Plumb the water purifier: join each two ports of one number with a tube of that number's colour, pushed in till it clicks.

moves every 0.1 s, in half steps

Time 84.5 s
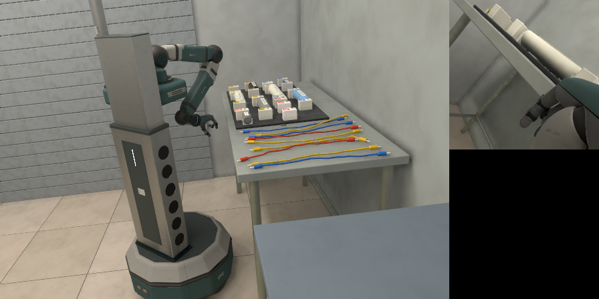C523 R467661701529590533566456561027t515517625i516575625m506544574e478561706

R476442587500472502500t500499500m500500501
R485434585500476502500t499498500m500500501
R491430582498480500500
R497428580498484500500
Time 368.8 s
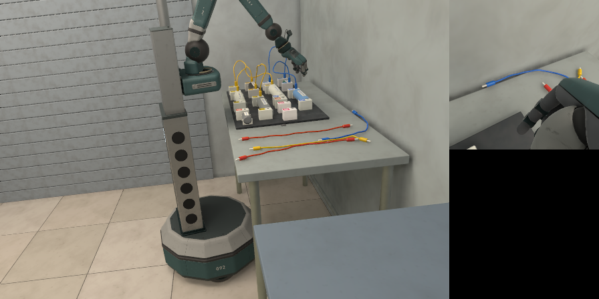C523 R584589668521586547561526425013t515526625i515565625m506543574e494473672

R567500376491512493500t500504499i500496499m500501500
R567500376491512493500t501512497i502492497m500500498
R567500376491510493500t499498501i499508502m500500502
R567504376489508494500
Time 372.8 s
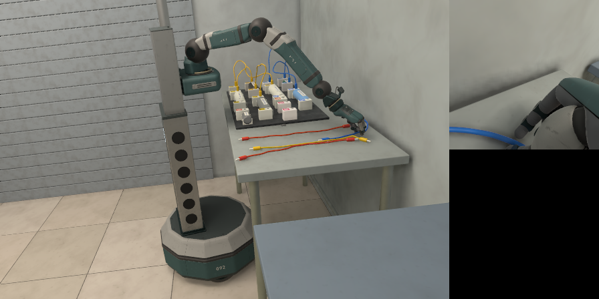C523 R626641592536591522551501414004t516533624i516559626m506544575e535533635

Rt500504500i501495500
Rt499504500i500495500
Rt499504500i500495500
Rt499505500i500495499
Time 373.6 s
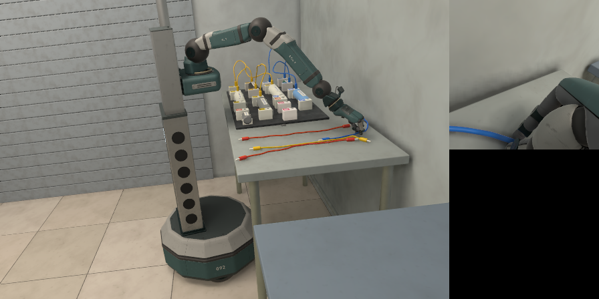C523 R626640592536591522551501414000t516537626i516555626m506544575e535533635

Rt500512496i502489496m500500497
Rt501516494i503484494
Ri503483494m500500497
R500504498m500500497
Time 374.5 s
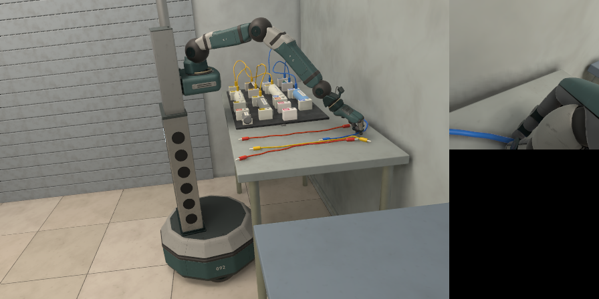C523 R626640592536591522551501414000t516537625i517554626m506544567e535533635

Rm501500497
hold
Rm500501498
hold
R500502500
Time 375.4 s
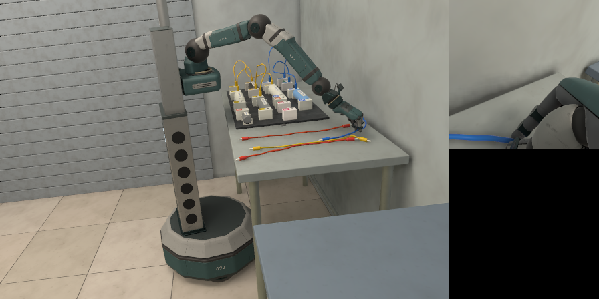C523 R625637592536591522551501414000t516537625i517554626m507545563e534530636

R471470499t500510497i501491497m500500501
R471474499500502500500m500499502
R480484499
Rm500500502
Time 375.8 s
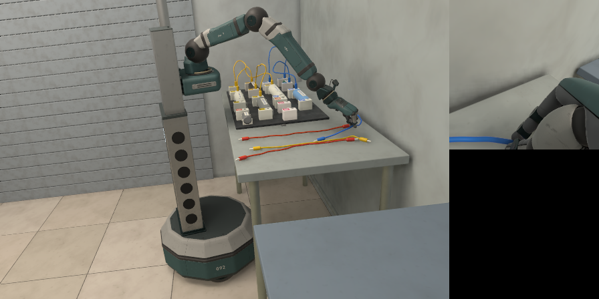C523 R620632592536591521550501413000t516536626i517552626m507544565e531523636

hold
hold
R485476505500500502500
R469454507498500502500
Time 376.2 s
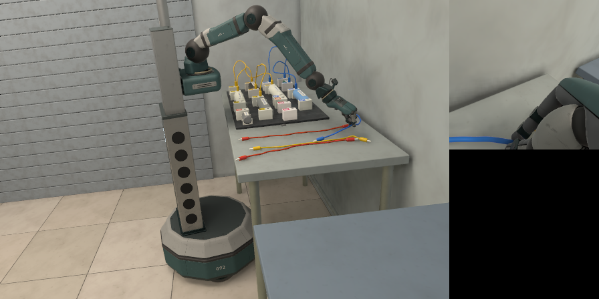C523 R618629592535591521550501413000t516536626i517552626m507545566e530521636

R455440509498498502500t500513496i501491497
R447442513499498504500t500512497i501492498
R439452514497498507500i501491497
R432466517497498507500t500514496i502490497
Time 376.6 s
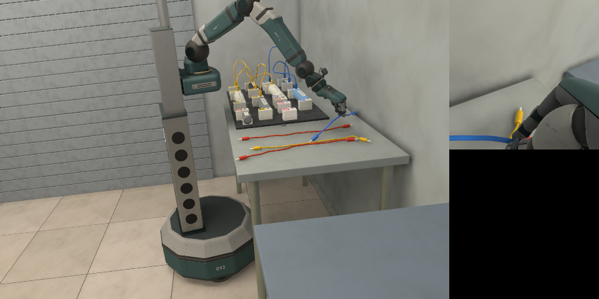C523 R607619595533592520551501414000t516537626i516554626m507545566e523507638

R426482518497498507500t500514496i502487496m500500498
R422492519497498507500t500515495i502486495
R422500519497498507500t501516495i503485495m500500498
R422504519497498507500t500512496i502489496
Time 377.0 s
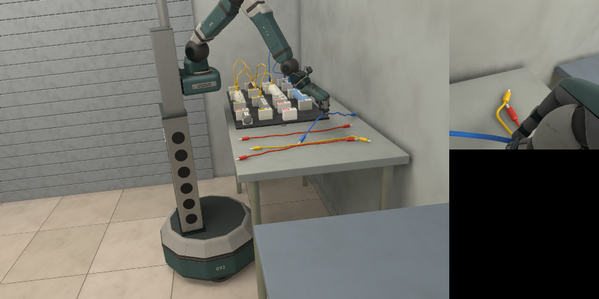C523 R591617598529594518552500415000t516537626i517554626m507545564e517498640

R422506519497498507500t500510497i501491497
R422508517497498507500m500500501
R426516516497500507500m500500502
R434526515499500506500
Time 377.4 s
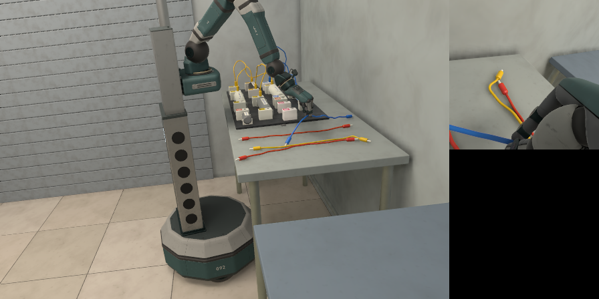C523 R575620602525595516553500415000t516536626i516553626m507545565e511493640

R445536513499500506500
R457546509
R468552505498500502500
R478556504498500502500
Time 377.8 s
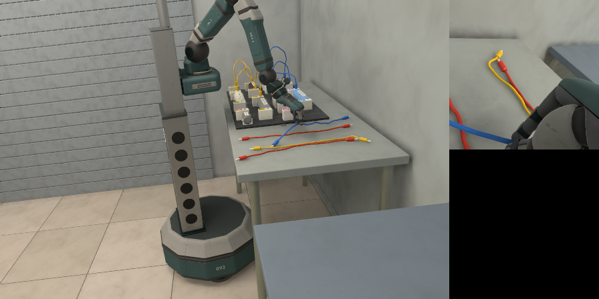C523 R567629604523596515552501415000t516536626i516553626m507545565e513496637

R484554503
R486548502500500502500
R490530502
hold
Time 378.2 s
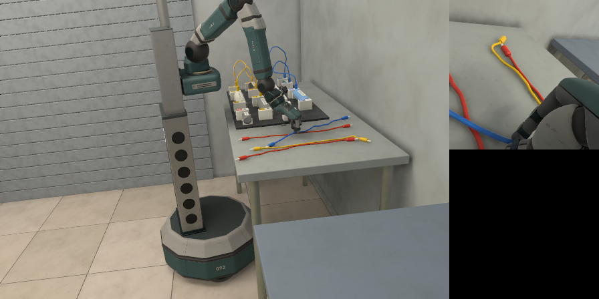C523 R564638604522596515553502415000t516536626i516553626m507545565e516502634

hold
hold
hold
R498508500
R498514500m500499501
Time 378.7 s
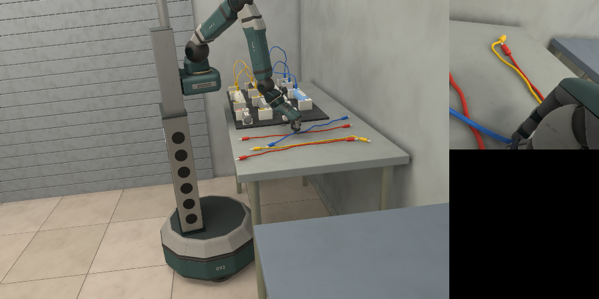C523 R564639604522596515552502415000t516536626i516553626m507545565e517503633

R500512500t500507498i501497499m500499503
Rt499499498i499506500m500499505
Rt499493499i498514501m499500506
Rt500493498i498517500m499500506
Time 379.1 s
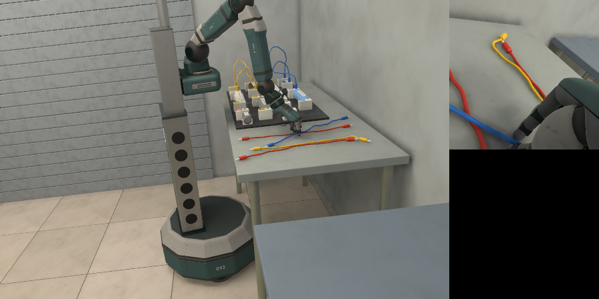C523 R564639604522596515552502415005t515532625i515560627m506543571e517504633

Rt500494499i499514499m500500504
Rt500497500i500503499
Rt500499500
hold
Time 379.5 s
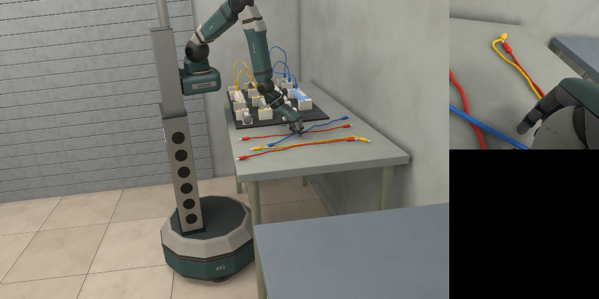C523 R564639604522596515553502415012t515528624i515566626m506543574e517504633

hold
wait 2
R505484503500498500500
R509468505
R511458506500498500500
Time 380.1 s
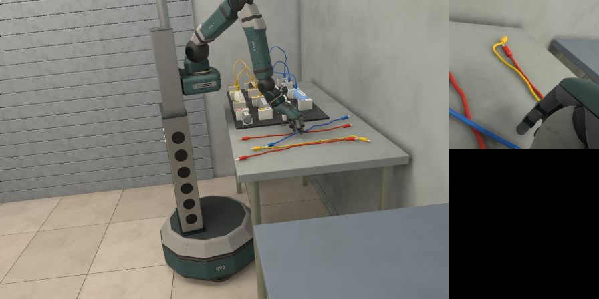C523 R565636605522596515553501415012t515528624i515566626m506543574e516501634

R511462506500498500500
R509476505
R505492503500498500500
R500500502
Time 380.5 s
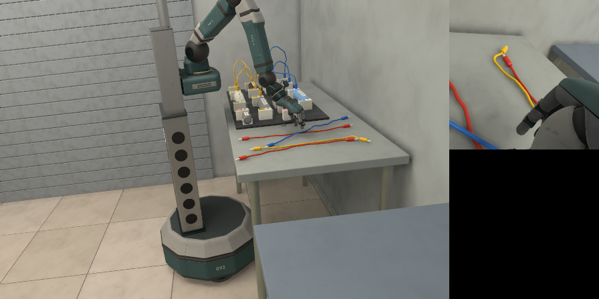C523 R567631605521596516554501416012t515528624i515566626m506543574e514498637

hold
R502498502500500498500t500499500i500501499
R521486515501502494500
R544472531504502487500i500501500
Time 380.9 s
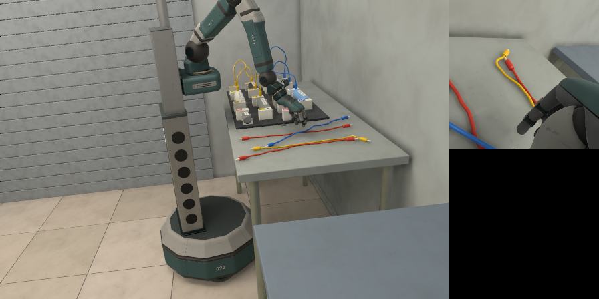C523 R569630607524596516554501416013t515527624i515566625m506543574e515497638

R567460550507502479500
R581458562508504472500
R590466569511504470500
R595478572515504469500
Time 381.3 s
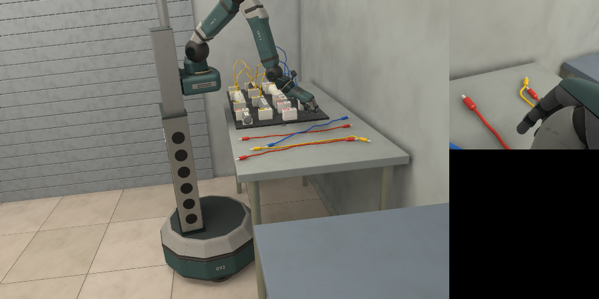C523 R586622620542588521552496414013t515527624i515567625m506543574e518496645

R597490573517504469500
R597502573519504469500
R592514570520502471500
R587524565520502472500
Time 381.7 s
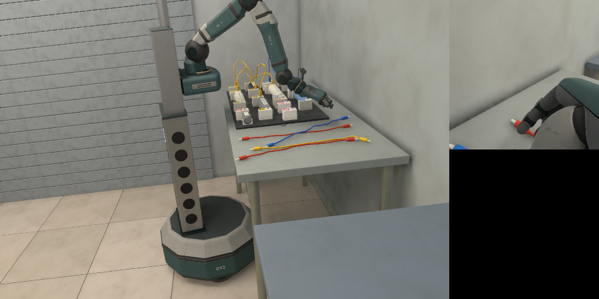C523 R606622634559574531549497413013t515527624i515567625m506543574e527503652

R576538559519502477500
R567550550517502479500
R553556540514502484500
R541550530512502486500
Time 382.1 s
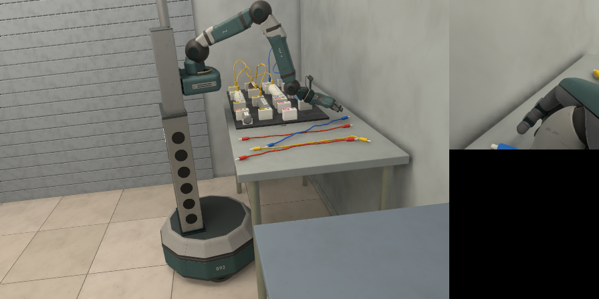C523 R620631644569562538548501412013t515527624i515567625m506543574e537517656

R521532517
R507512505
R500500500500500500500
hold
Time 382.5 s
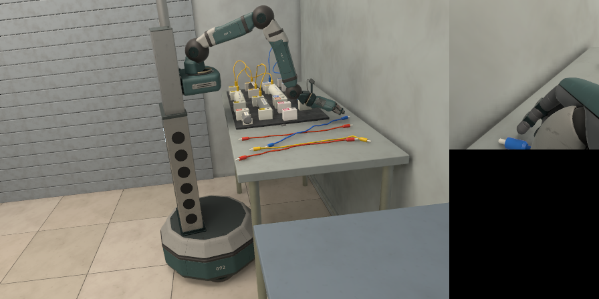C523 R622634645571559539547502412013t515527624i515567625m506543574e540522657

R502502500
R515508494
R526516488
R524524488
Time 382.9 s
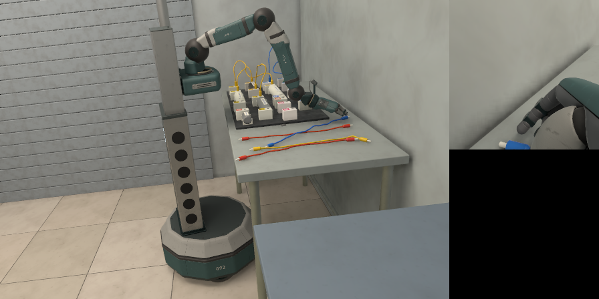C523 R625636644571559539547502412013t515527624i515567625m506543574e541525656

R515528494
R504526499
R498520502
hold
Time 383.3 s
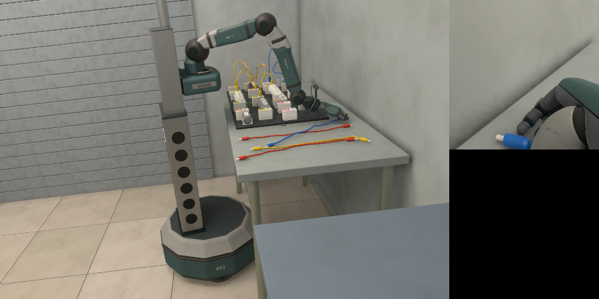C523 R626641644570559539547502412013t515527624i515567625m506543574e542530656

hold
R500500500
Rt500504500i500495500
R500502500
Rt500504500i500495500
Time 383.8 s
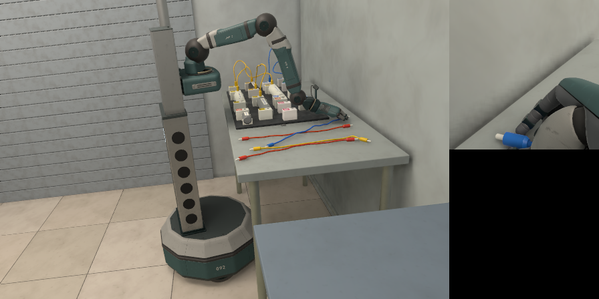C523 R626641644571559539547501412008t515530624i516563626m506543574e542530656

Rt500503500i500494500
Rt500503500
Rt500503500i501494500
Rt500501500i501497499
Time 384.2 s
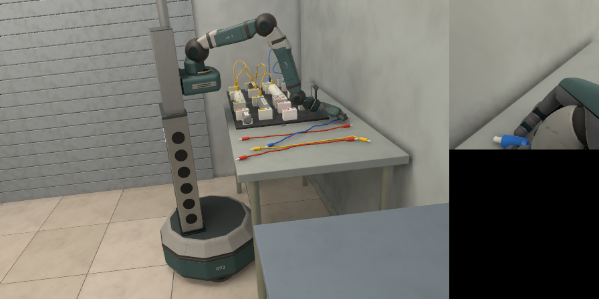C523 R626641644571559539547501412004t515532624i516559626m506543574e542530656

Rt500504499i501494498m500500499
Rt500508497i501490496m500500497
Rt500505498i501494498
Rt500504499i501496499m500500497
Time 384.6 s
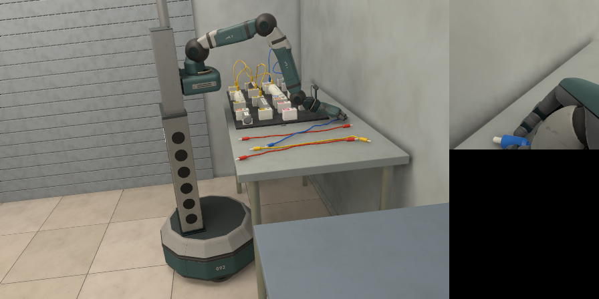C523 R626641644571559539547502412003t516533624i516558625m507544572e542530656

Rm500500497
Ri500496499m500500497
Rm500500497
R500502500
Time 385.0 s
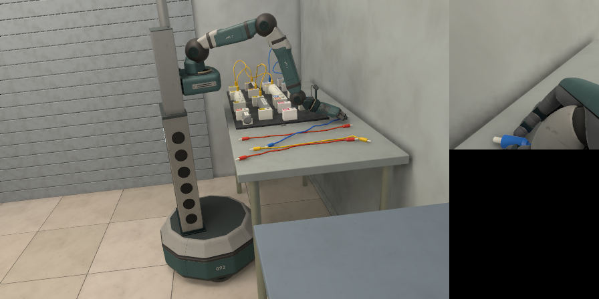C523 R626641644571559539547502412004t516532624i516558626m507544568e542530656

hold
Rm500500499
Rt500506498i501494498
Rt500507498i501493498m500501498
Rt500508498i501492497m500500497
Rt500509498i501491497m500500497
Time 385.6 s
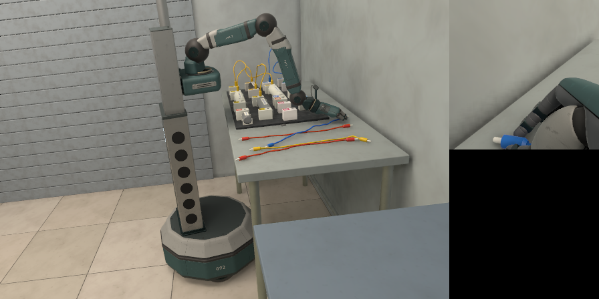C523 R626641644571559539547501412003t516533624i516558626m507544566e542531656

R500490500t501513496i502487495m500500498
R500470502t501514495i502487495
R499442516505498505500t501512496i502489496m500501499
R495420543510496513500t500507498i501493498
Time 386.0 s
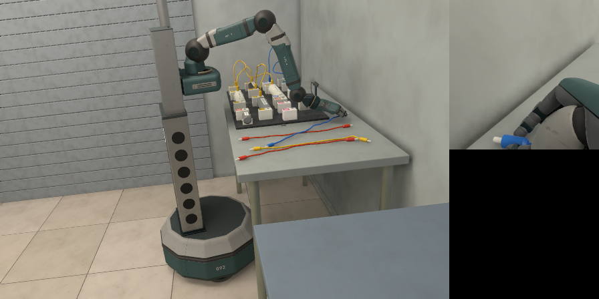C523 R626636645570560540548503412003t516534624i516558625m507545564e541525657

R492408566516496522500t500506499i501494498
R491404581519496527500i501493498
R492408588522496533500t501508498i501492497
R493416592523500543500t501510497i501490497
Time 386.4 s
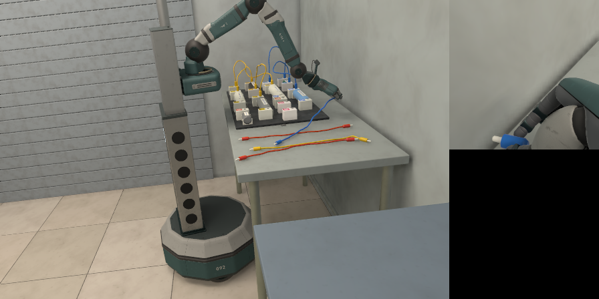C523 R624617660558565549548522415004t515533624i516558625m507545563e532504666

R493428592524504551500t502511496i502489496
R492442588523508553500t502512496i502487496
R495454584519510556500t502513496i503486495
R497464580515512556500
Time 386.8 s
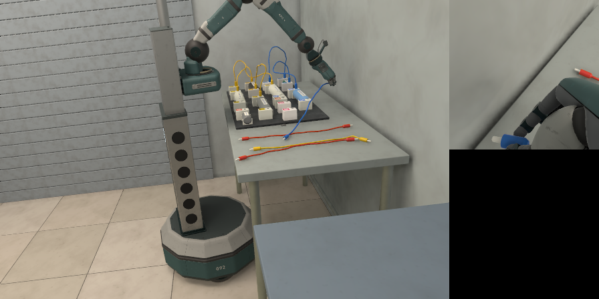C523 R621605678535573558530550419003t515534624i516558626m507545563e525495674

R492470576511512557500
R485476573507514558500
R473480571503516558500
R458484568499516557500
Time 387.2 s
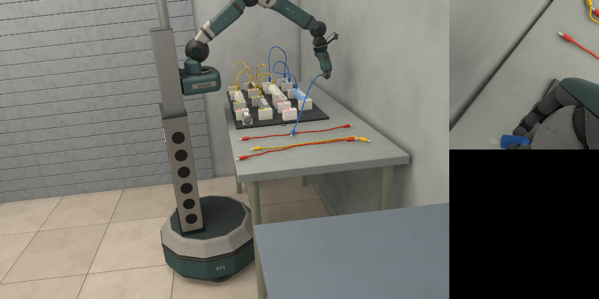C523 R617600693511579560499561421003t515534624i517558626m507545563e529500680

R443486564495516558500
R435490561489516556500
R428500556485514557500
R423508553483512555500
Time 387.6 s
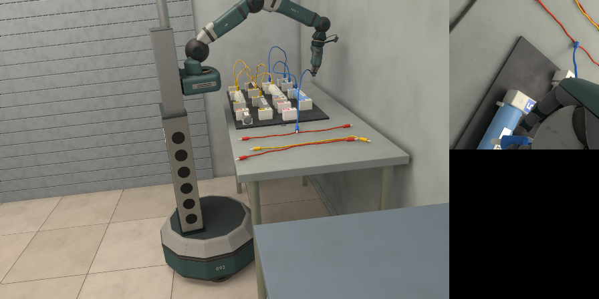C523 R603598705486582555468549419002t515534624i517558626m507545563e534507688

R414514546478512554500
R399518543474510551500t504513496
R393524538473506547500
R394530535474502541500
